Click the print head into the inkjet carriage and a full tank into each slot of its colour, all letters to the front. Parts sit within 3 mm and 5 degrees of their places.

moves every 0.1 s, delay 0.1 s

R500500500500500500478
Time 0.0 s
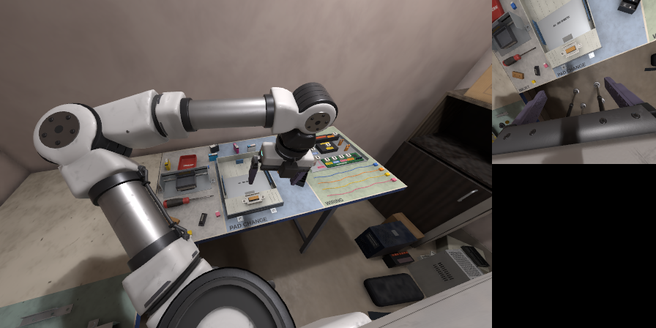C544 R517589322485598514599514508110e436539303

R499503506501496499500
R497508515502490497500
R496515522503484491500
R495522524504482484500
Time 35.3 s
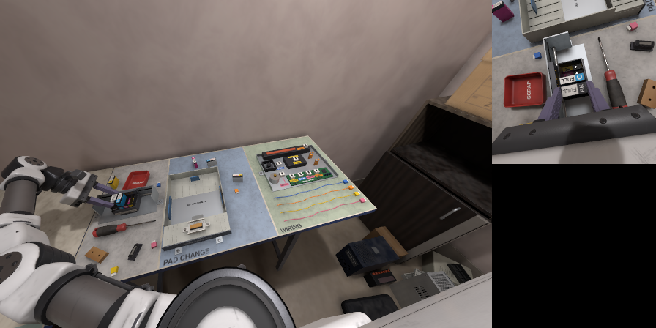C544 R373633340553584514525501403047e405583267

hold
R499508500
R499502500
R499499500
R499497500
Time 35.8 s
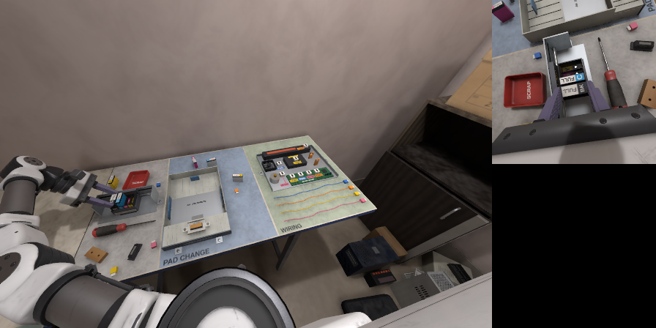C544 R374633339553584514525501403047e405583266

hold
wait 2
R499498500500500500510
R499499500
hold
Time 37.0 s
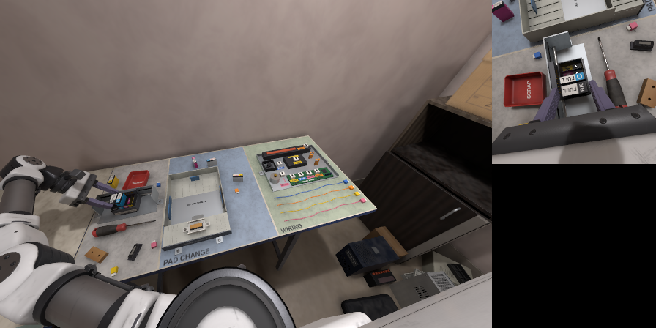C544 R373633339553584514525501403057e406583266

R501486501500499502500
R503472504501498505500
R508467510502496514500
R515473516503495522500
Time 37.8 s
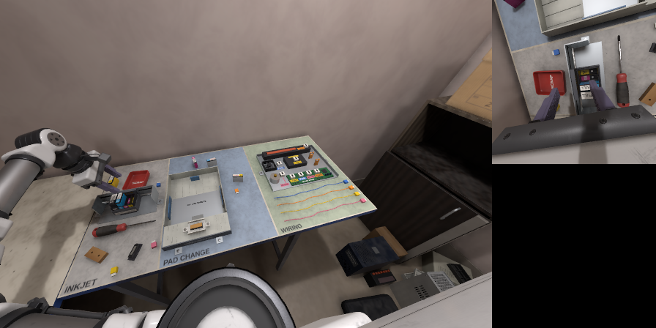C544 R382618348510596525530521407057e404570249

R533497534509494526500
R540499541509495518500
R545500547508495508500
R547500551507496499500
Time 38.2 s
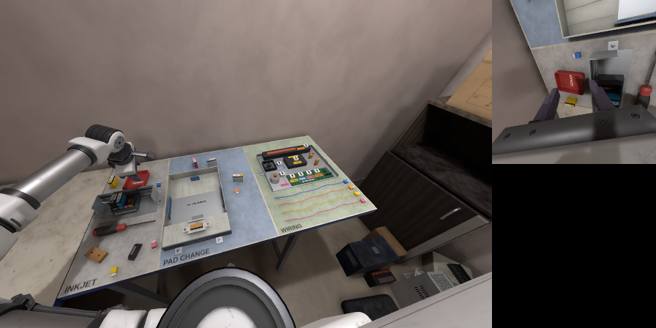C544 R396617363477590536528542413057e405560249

R547500551505497493500
R547500551504498490500
R544501546501500483500
R538503540497502474500
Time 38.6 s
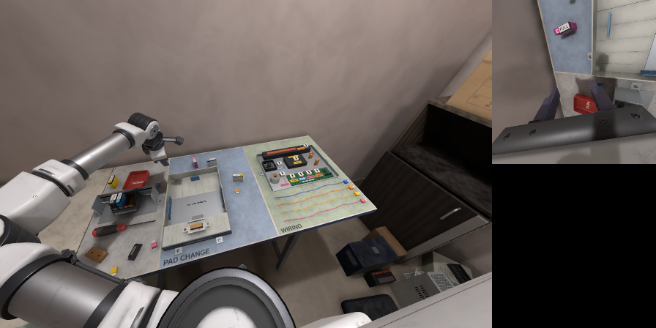C544 R415617383485590541536544418057e408561267

R531506533494503469500
R528509530492504467500
R526518526492504469500
R523528524492503471500
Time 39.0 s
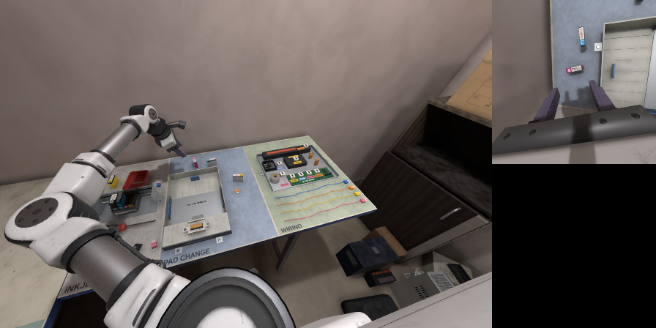C544 R428620397526591532546518413057e412572285

R516533516494501479500
R508531508497500489500
R501520502
hold
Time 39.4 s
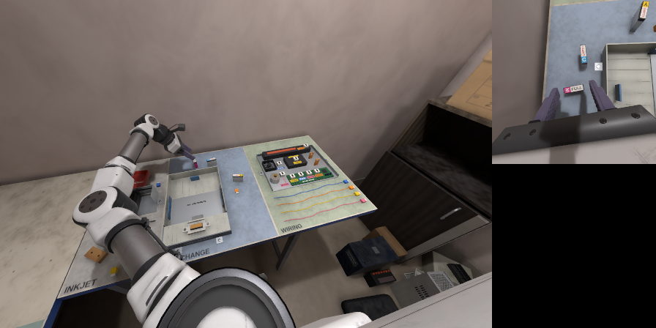C544 R434632402548584525546500411057e420584298

hold
R500500500
hold
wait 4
R499509502500500499500
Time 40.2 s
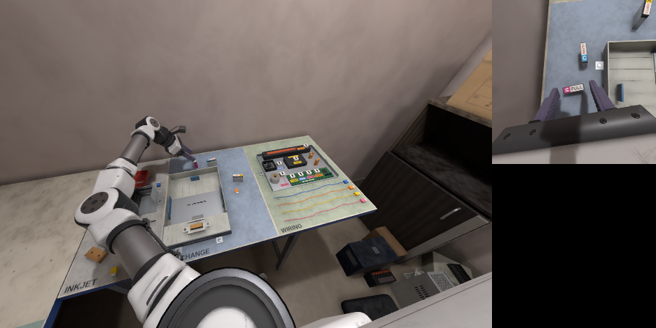C544 R434633402548584525546500411057e420586298

R499517504
R499521504
R499518502
R500511500
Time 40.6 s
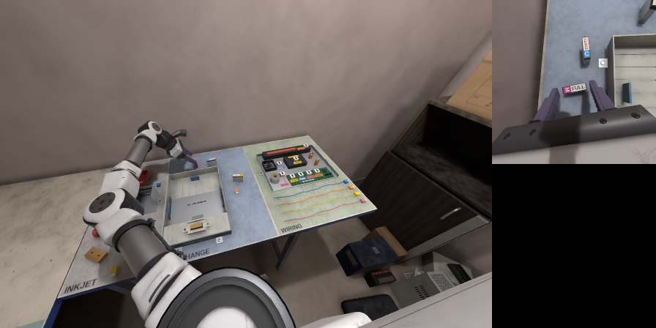C544 R433639403549584525546500411057e422588299

hold
R500501500
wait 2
R500500500500501500460
R500500500500501500460
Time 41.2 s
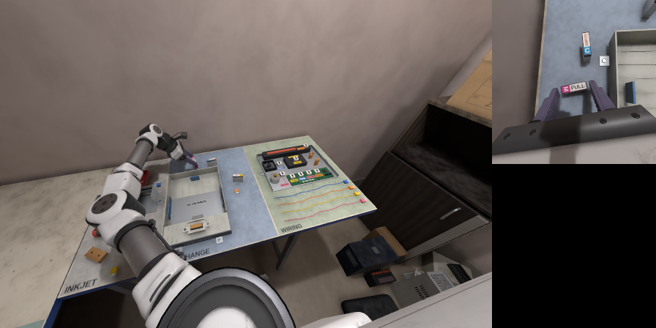C544 R433641403548584525546500411057e422590300

R500499500500500500460
hold
R500500500500500500460
R500500500500500500490
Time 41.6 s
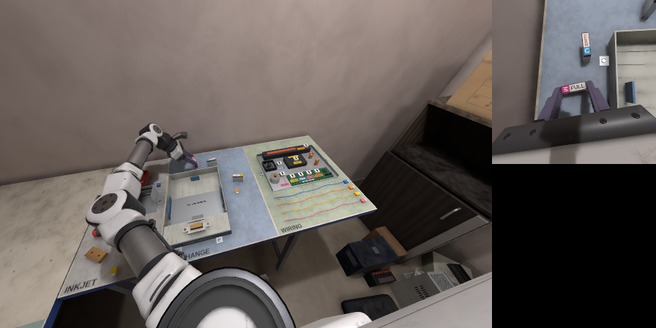C544 R433641403549584525546500411047e422590300

R501500500500500500490
R500500500500500500490
hold
hold
hold
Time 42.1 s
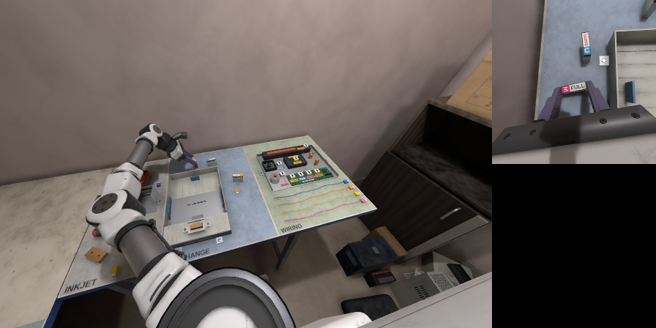C544 R433641403549584525546500411047e422590300

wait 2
R500488500498497501500
R500476500496492502500
R498468498493483507500
R496468495491476511500
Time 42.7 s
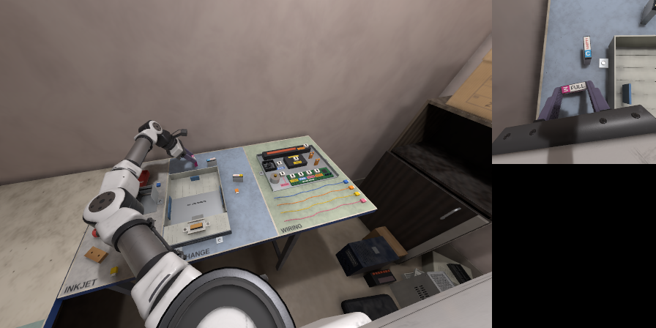C544 R433637403546585525550498413047e421587299

R493469492493471515500
R491472489496469516500
R487477485500468515500
R484480481504468513500
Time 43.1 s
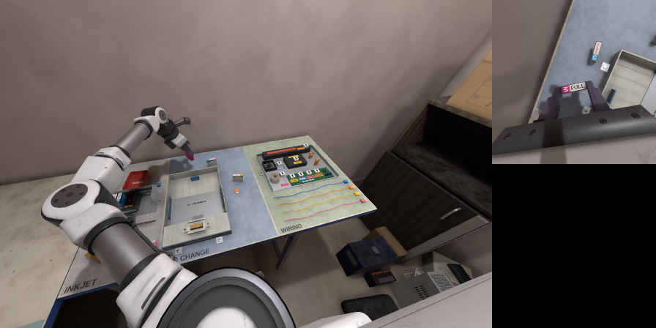C544 R431625400519594529578503438047e417571293

R480485477506467510500
R479488474507466506500
R477493472506465501500
R475497470505465496500
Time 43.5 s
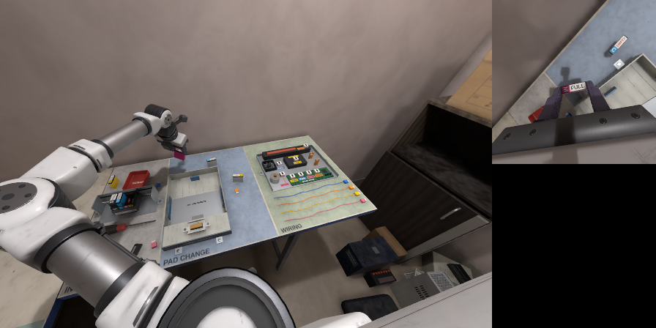C544 R424618392490592538596519479047e413557281

R474499469504465493500
R475500469504466491500
R475500469505466491500
R475500469505466492500
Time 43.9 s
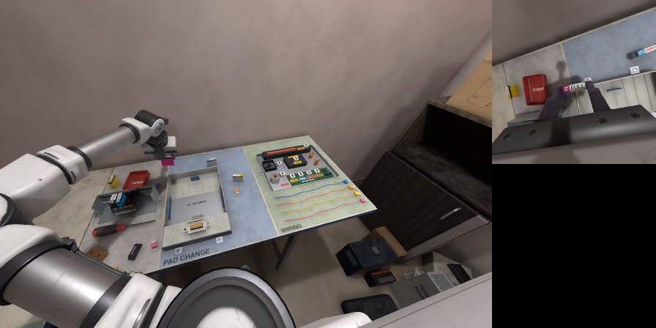C544 R414617379479591536596511528047e411552270

R475500469506465493500
R475500469505465493500
R475500469502465494500e498498483
R475500470499466495500e496507490
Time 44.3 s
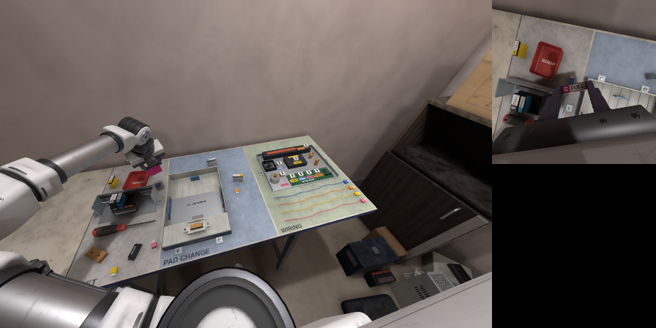C544 R403617367473591532572497569047e409550259

R476500472496465497500e498505500
R477500472494465500500e501499507
R478499473493466505500e504493512
R478500473494467509500e502500513
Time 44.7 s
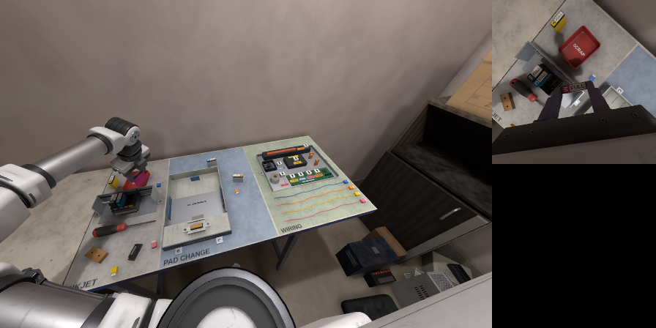C544 R393618355466593513531498595047e409551258

R479500474496469512500e501502509
R480502475499472513500e500502505
R485504481502479512500
R491507488503487508500
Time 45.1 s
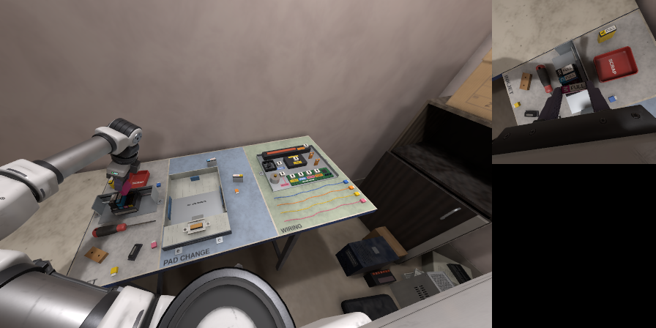C544 R385618345452587490488504599047e409551261

R496506495502494504500
hold
R500501500
hold
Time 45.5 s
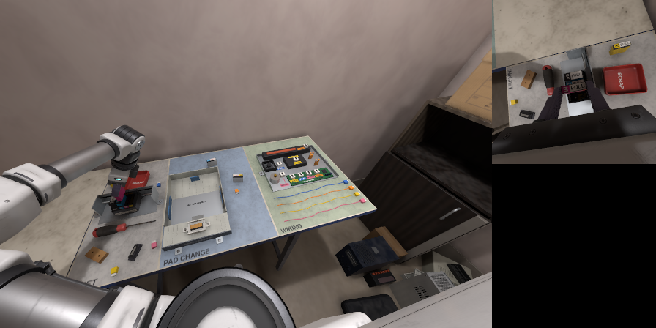C544 R382620341447584487475500597047e409552261

R500500500
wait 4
R501502500
R503505500500499501500
R503510500
R501514500
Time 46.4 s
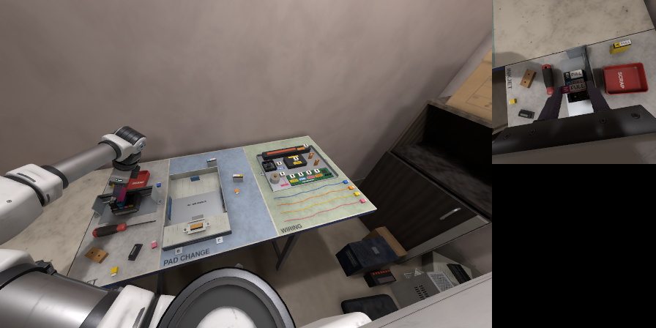C544 R383621342447584486475500597047e409552261

R500515500
R500512500
R500507500
hold
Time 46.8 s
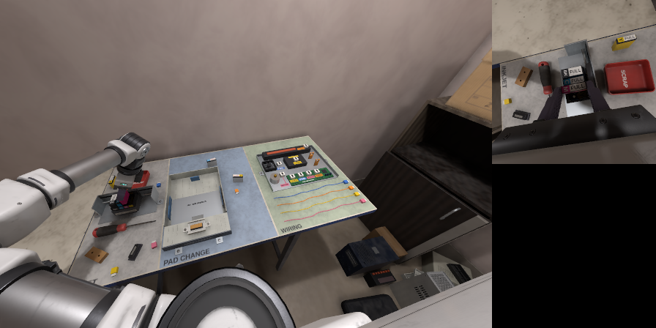C544 R383627342447584486475500597047e408555262

hold
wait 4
R500504500501501500500
R500508500
R500511500
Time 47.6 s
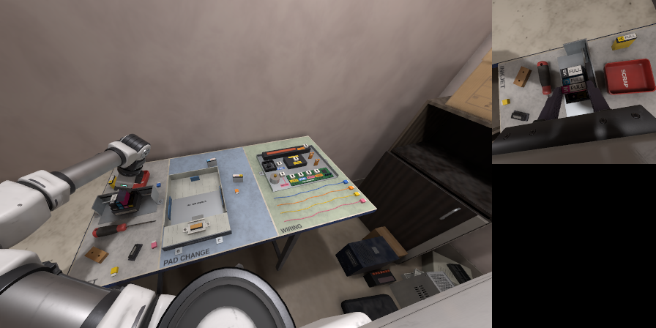C544 R383628342447584487475499597047e408555262

R500512500500500499500
R500515500
R500515500
R500518500
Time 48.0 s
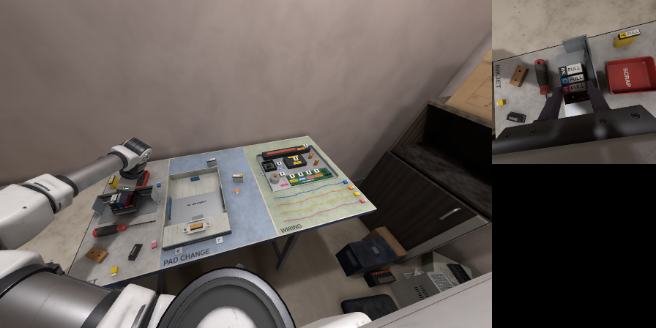C544 R382631342446583488475499597047e407557262

R500521500
R500516500
hold
hold
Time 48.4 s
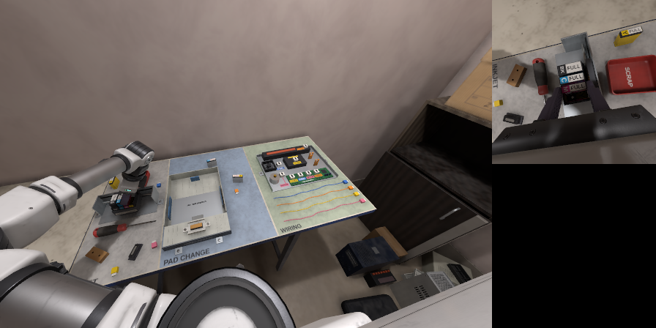C544 R382633342446583487475499597047e407559264

R500508500
R500502500
R500499500
R500497500
hold
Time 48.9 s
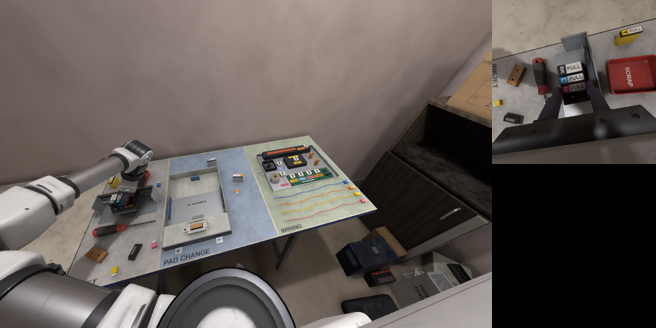C544 R383633341447584488475499597047e407558262

hold
hold
R501499500500500500510
R501500500
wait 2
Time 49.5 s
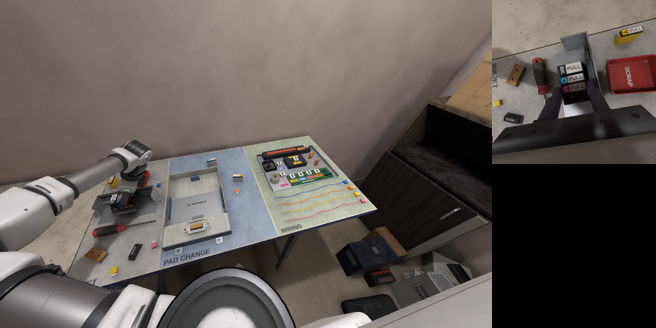C544 R383633341447584488475499597047e407558262

hold
hold
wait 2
R499486501
R496472504501501500500
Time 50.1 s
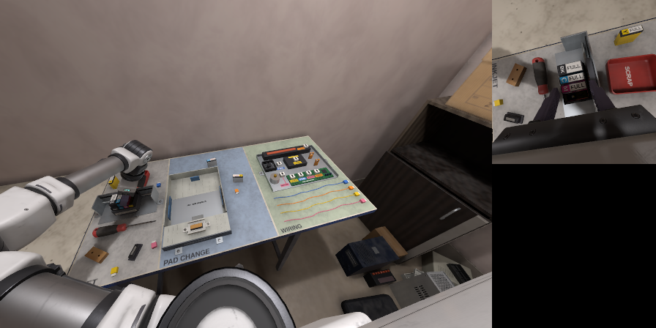C544 R383633342447584488475499597057e407558262

R483464514506502498500
R469468524509502497500
R456477534508501497500
R452489540504501499500
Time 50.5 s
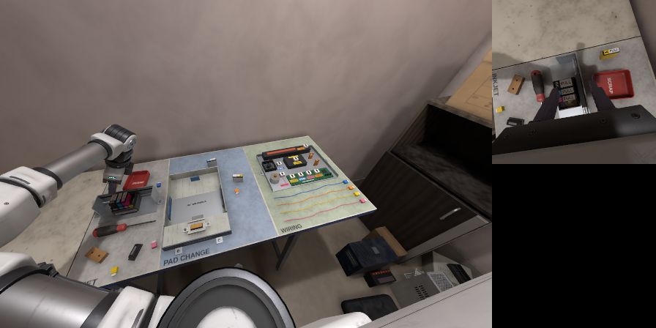C544 R374619348450586496477491597057e408554261

R450501542500500500500
R451511540497500502500
R459522533494499503500
R469531526491498504500
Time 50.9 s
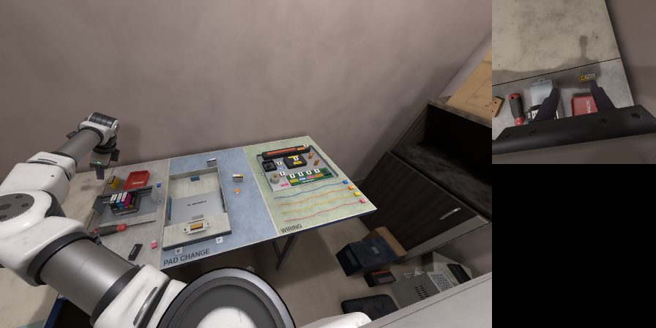C544 R355620364450586495477493597057e411561278

R482533516493498503500
R492530508496499502500
R497519501
R500509500
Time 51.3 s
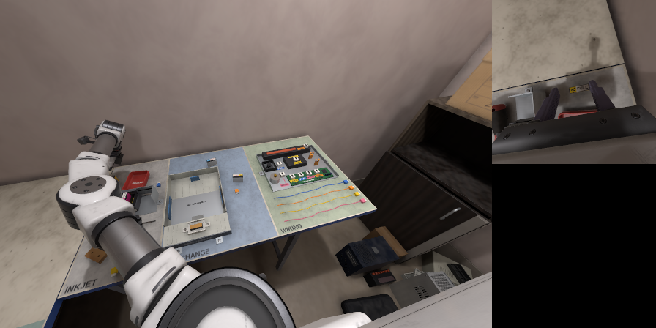C544 R348632370448584486475500597057e420573297

hold
hold
hold
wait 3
R499508504499500501500
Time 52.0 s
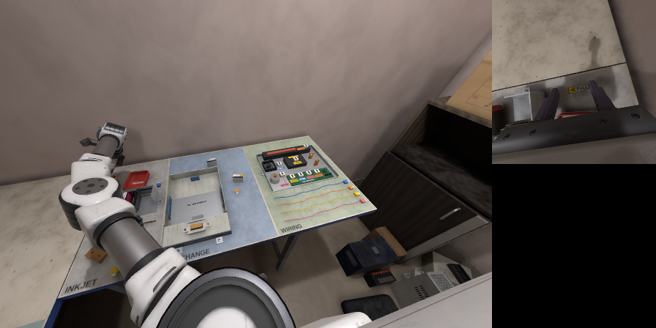C544 R348634370448584487475500597057e420575298

R498516507499501501500
R499522507
R499520502
R500512500
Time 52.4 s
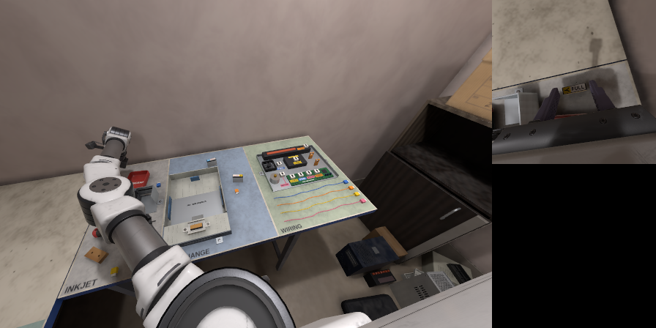C544 R348640372447584486476500597057e422579301

hold
hold
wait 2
R500500500500500500460
R500500500500500500460
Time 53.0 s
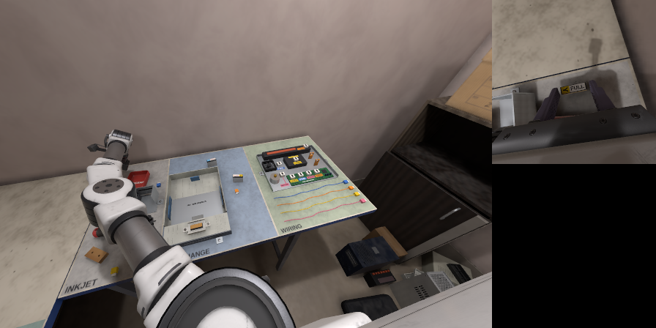C544 R348642372447584486476500597057e423580302

R500500500500500500460
R500500500500500500460
R500500500500500500490
R500500500500500500490
R500500500500500500490
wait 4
R500485500501500500500
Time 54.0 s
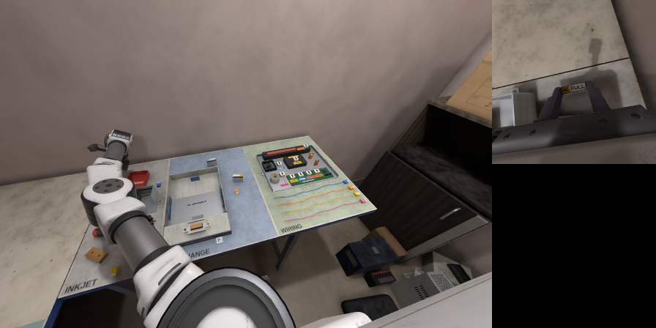C544 R348642372447584486476500597047e423580302

R502470499502500499500
R507458495506502498500
R513456490510503497500
R523459481511503497500
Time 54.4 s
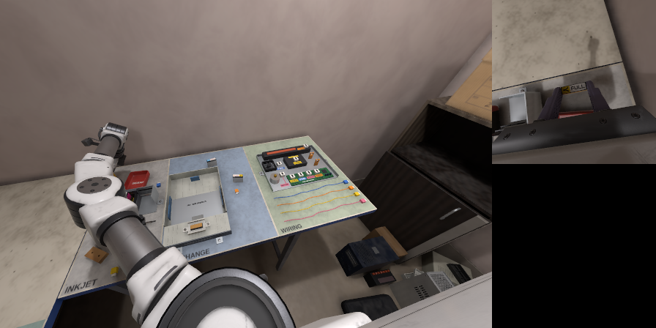C544 R349632372448585490477497597047e419573296

R537467472508501497500
R548479464
R554489460499500499500
R555497460494499500500
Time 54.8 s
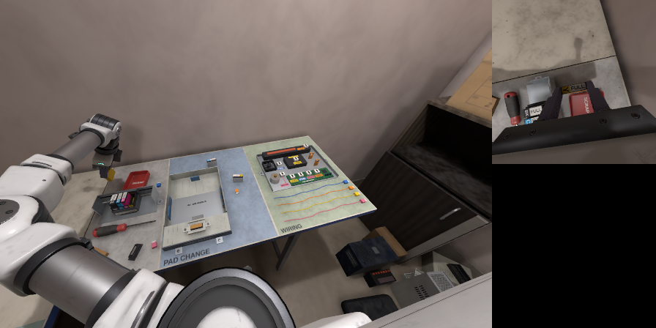C544 R362618361449586501479487597047e410559272

R554501461488497502500
R544504468488496503500
R531508478492497502500
R516509487
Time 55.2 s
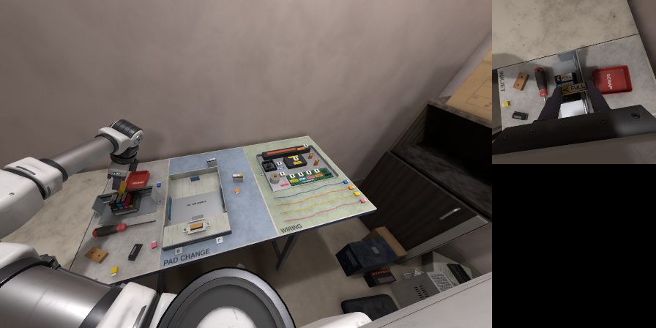C544 R383618346447584490477497597047e409551263

R507506494
hold
R500500501499500500500
hold
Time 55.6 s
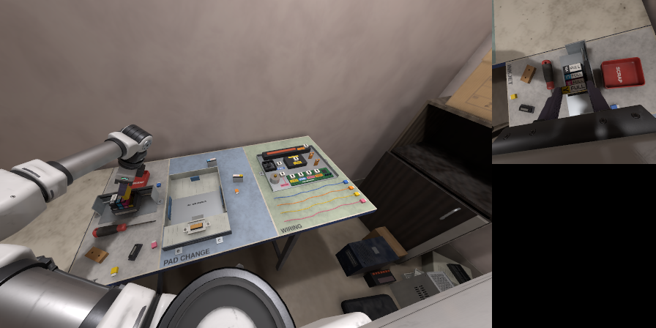C544 R387620343447584487475500597047e410550262

R500500500
hold
hold
hold
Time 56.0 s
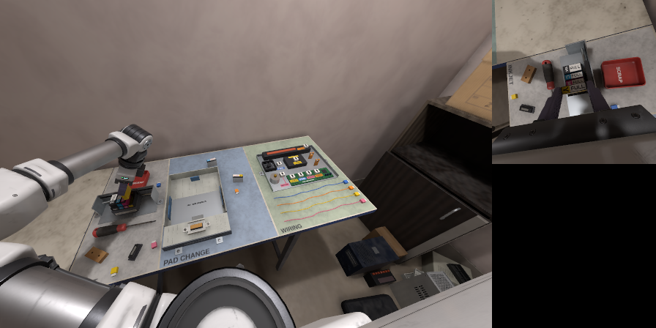C544 R387620343447584486475500597047e410550263

hold
R500502500
R500505500500500501500
R500510500
R500514500
R499515500
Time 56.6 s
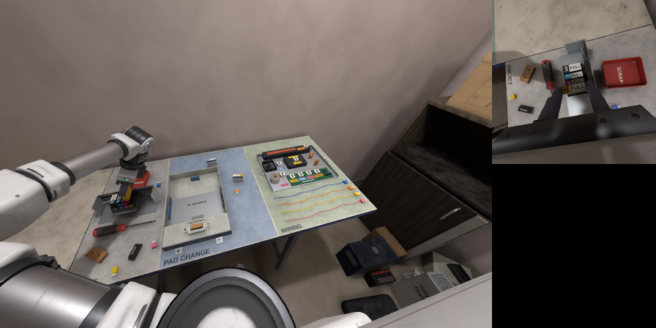C544 R387622343446583486475500597047e409551263

R500512500
R500507500
hold
hold
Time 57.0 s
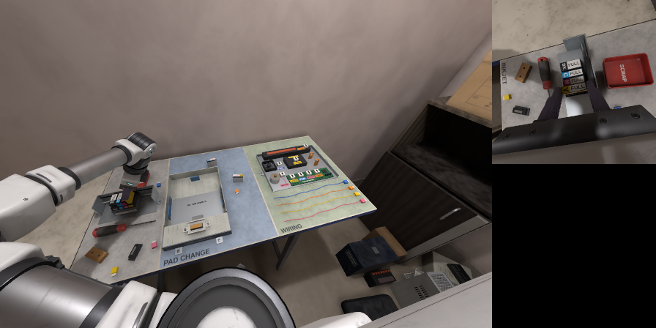C544 R387627343446583486475500597047e409554264

R500500500
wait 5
R500504500
R500508500
R500511500
R500512500
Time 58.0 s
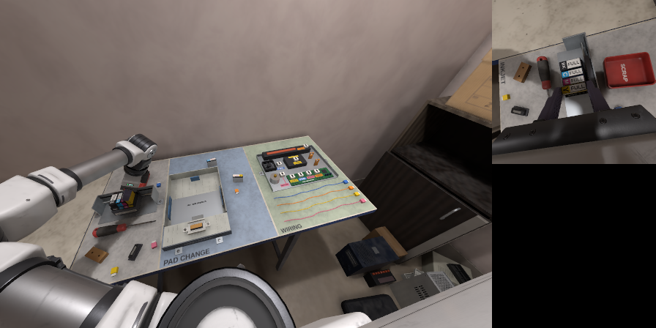C544 R387628343446583486475500597047e409554264

R500513500
R500514500
R500517500
R500517500
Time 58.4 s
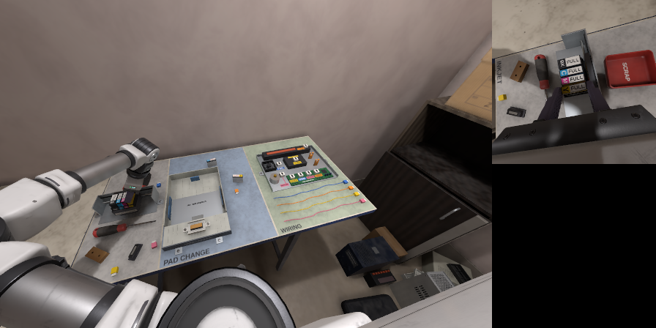C544 R387632343445582486475500597047e408556265

R500514500
hold
hold
R500507500
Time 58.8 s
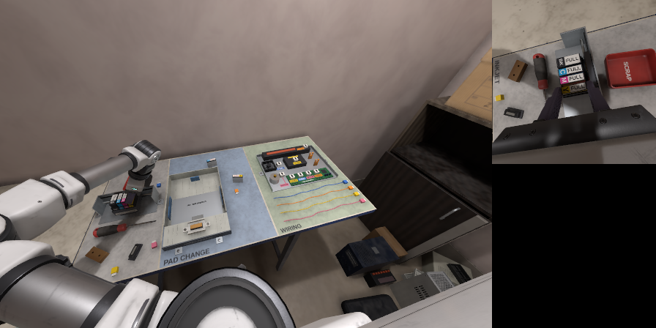C544 R386633343444582486475500597047e408557266

R500502500
R501499500
R501497500
hold
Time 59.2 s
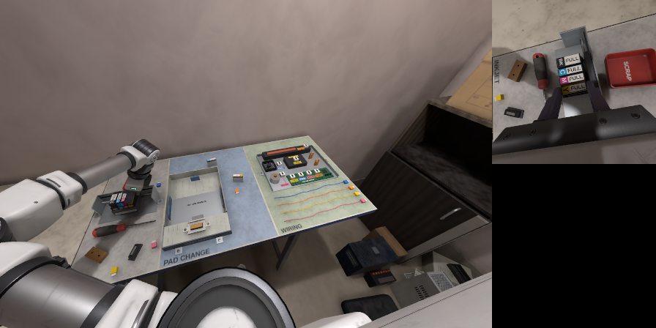C544 R387633343446583486475500597047e408557265

hold
R501497500
hold
hold
R501498500500500500510
R501500500
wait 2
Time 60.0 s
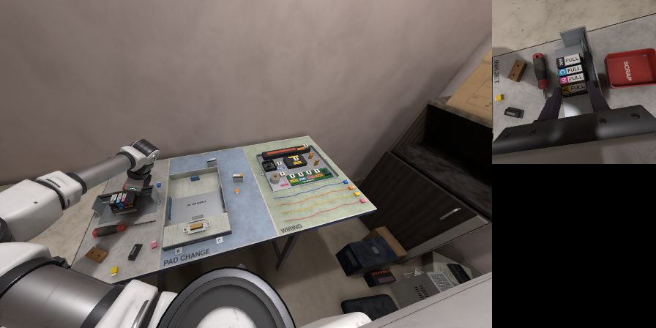C544 R387633343446583486475500597048e408557265

hold
hold
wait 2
R500487500
R500472500500501499500
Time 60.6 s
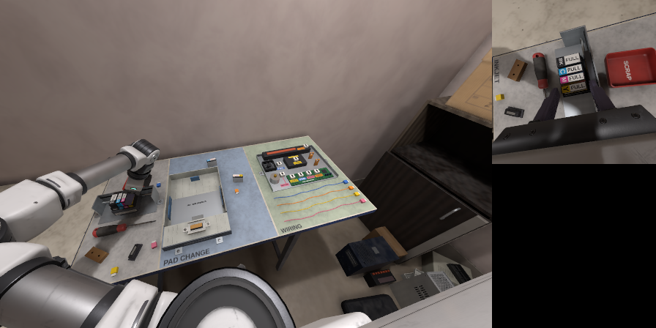C544 R387633343446583486475500597057e408557265

R502460498504501498500
R505459495508502496500
R508466492512503495500e497495460
R509474491515504494500e493510454
